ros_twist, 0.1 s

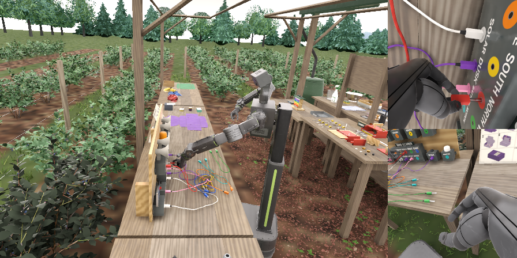R 271 -373 1022, -37 66 -66, 93 33 -18, 11, tips 12 22 105, 13 56 105, 5 37 62, -8 33 56, -17 33 50. L 581 432 908, 89 -36 -29, 29 -5 95, 1, tips 8 -29 104, 14 -48 105, 5 -37 53, -9 -36 47, -18 -35 43. Base. Camera 77 1874 1739, 24 -91 -35, -96 -27 5

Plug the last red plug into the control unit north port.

right_twist: {linear: {x: 0.000, y: 0.000, z: 0.000}, angular: {x: 0.00, y: 0.00, z: 0.00}}
right_gripper: {position: 0.012}
right_thumb: {thumb_x: 0.000, thumb_y: 0.000, thumb_z: 0.000}
right_index: {index_x: 0.000, index_y: 0.000, index_z: 0.000}
right_middle: {middle_x: 0.000, middle_y: 0.000, middle_z: 0.000}
right_ring: {ring_x: 0.000, ring_y: 0.000, ring_z: 0.000}
right_little: {little_x: 0.000, little_y: 0.000, little_z: 0.000}
left_twist: {linear: {x: 0.022, y: 0.003, z: 0.006}, angular: {x: -0.02, y: 0.06, z: 0.04}}
left_gripper: {position: 0.000}
left_thumb: {thumb_x: 0.000, thumb_y: 0.000, thumb_z: 0.000}
left_index: {index_x: 0.002, index_y: 0.006, index_z: -0.009}
left_middle: {middle_x: 0.000, middle_y: 0.000, middle_z: 0.000}
left_ring: {ring_x: 0.000, ring_y: 0.000, ring_z: 0.000}
left_little: {little_x: 0.000, little_y: 0.000, little_z: 0.000}
cmd_vel: {linear: {x: 0.000, y: 0.000}, angular: {z: 0.00}}
